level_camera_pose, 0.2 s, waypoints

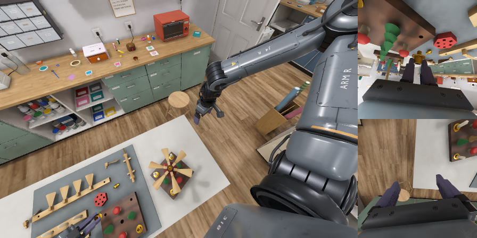R 132 565 351, 0 100 0, -72 0 -69, 94. L -399 738 -121, 38 69 61, -84 -2 54, 20. Base. Camera 862, 0 86 51, 100 0 0
R533641338500600500428500431094 L400684220538569561416498554020 B500500500

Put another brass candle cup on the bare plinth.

L400692220540564565415500552000
